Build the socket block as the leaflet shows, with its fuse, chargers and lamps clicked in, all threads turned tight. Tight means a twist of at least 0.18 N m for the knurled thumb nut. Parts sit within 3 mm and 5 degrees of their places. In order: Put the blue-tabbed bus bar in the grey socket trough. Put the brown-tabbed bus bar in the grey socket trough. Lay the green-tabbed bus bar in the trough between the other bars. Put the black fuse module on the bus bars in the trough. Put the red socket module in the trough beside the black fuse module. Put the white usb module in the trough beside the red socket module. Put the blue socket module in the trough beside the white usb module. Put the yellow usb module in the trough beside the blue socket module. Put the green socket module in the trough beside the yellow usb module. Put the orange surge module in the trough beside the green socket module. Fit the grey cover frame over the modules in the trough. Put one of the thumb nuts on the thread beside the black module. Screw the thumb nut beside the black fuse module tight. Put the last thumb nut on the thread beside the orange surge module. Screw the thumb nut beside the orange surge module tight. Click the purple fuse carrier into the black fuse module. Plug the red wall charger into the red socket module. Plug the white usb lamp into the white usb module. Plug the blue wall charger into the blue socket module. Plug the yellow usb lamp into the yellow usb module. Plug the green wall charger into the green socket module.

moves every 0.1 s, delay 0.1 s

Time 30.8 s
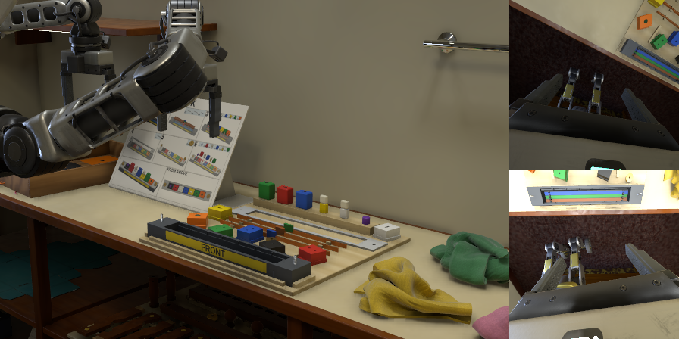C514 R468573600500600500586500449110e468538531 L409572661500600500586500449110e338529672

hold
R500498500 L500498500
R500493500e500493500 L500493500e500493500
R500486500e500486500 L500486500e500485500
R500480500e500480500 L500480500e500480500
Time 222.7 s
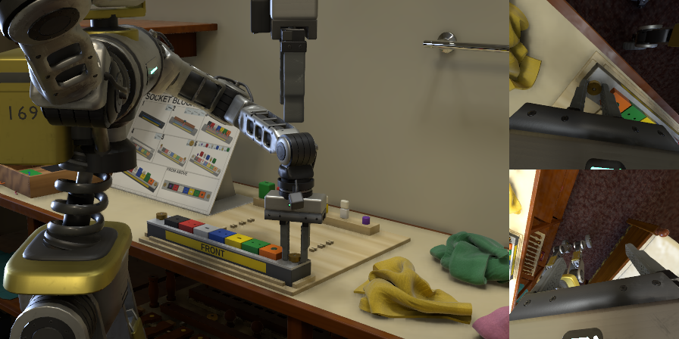C514 R509539458500600500499500400110e450504423 L519635593500600500407500537025e484567656

L500500500500555499500
L500500500500556499500e506489501
L500500500500556500500
L500500500500555500500
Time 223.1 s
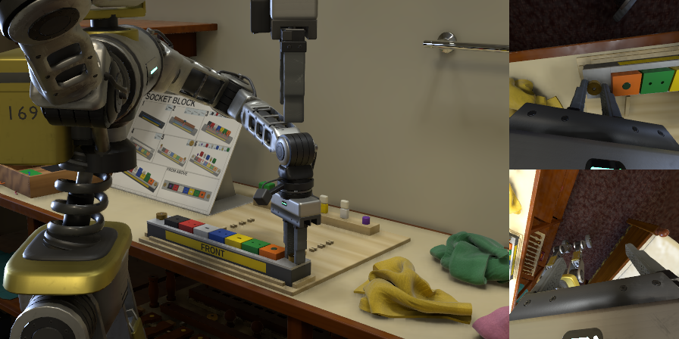C514 R509539458500600500499500400110e450504423 L519635593500600500463500593024e486563656

L500500500500555500500
L500499500500552500500
L500499500500533500500
hold
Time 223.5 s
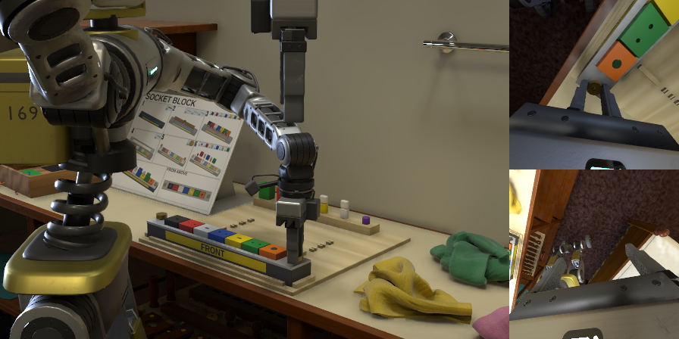C514 R509539458500600500499500400110e450504423 L519635593500600500539500592024e488560656

hold
hold
L500500500500500500510
hold
hold
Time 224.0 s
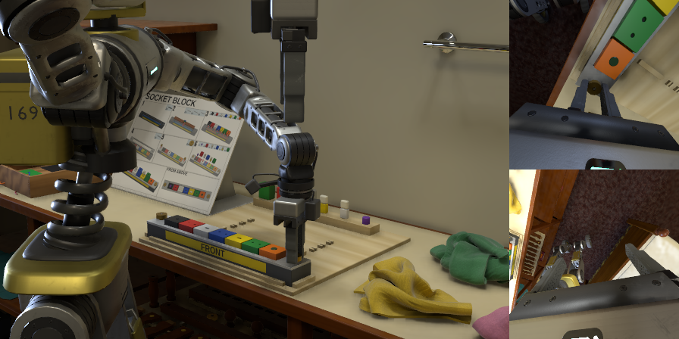C514 R509539458500600500499500400110e450503423 L519635593500600500541500591029e488560656

hold
hold
hold
L500500500500477500500
L500500500500454500500
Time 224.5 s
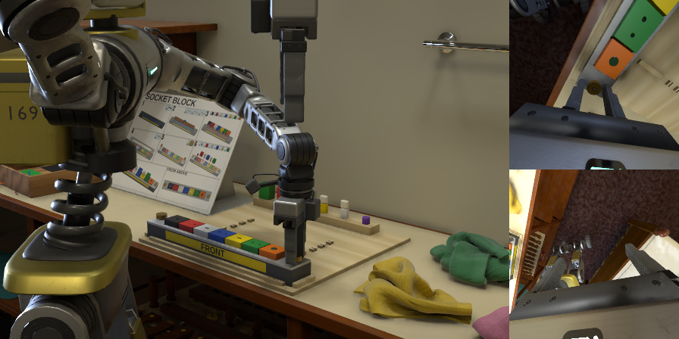C514 R509539458500600500499500400110e450503423 L519634593500600500537500593034e488560656

L499500500500446500500
L500500500500446500500
L500500500500446500500
L500500500500446500500e497505500
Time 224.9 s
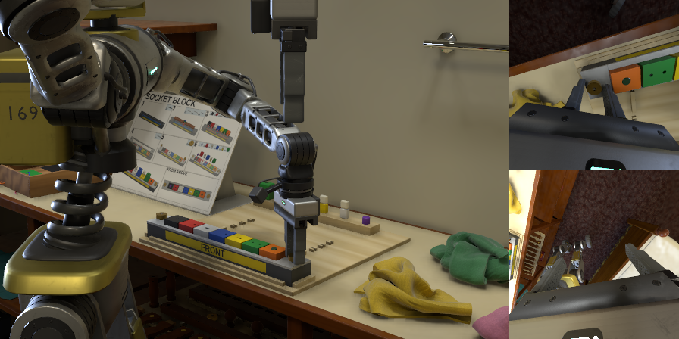C514 R509539458500600500499500400110e450504423 L519634593500600500459500591034e487563656

L500500500500446500500
L501500500500446500500
L500500500500446501500
L500500500500446500500
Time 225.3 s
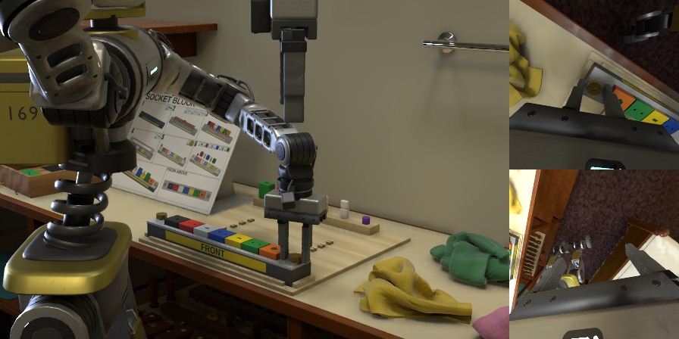C514 R509539458500600500499500400110e450504423 L519634593500600500406500533034e485566656

L500500500500446500500
L500500500500453500483
L500500500500491500500
L500500500500532500500e504492502
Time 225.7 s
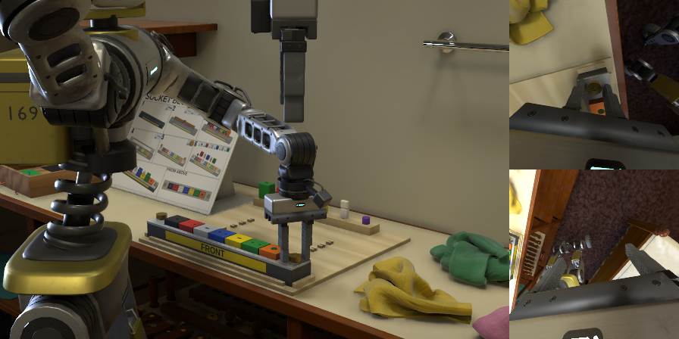C514 R509539458500600500499500400110e450504423 L519634593500600500406500466024e483570655

L500500500500551500500
L500500500500555500500
L500500500500555500500
L500500501500555500500
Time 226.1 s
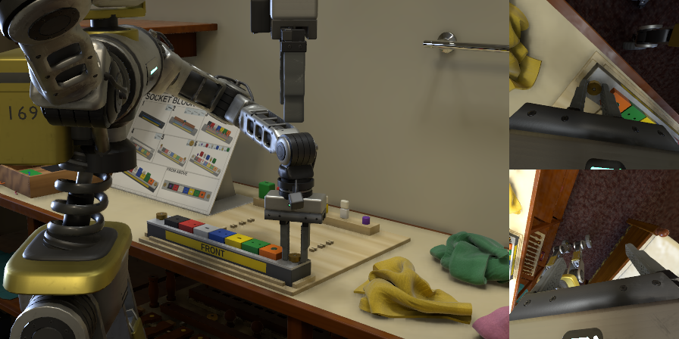C514 R509539458500600500499500400110e450503423 L519634593500600500407500537025e485567656

L500500500500555500500
L500500500500555500500
L500500500500555500500
L500500500500555499500
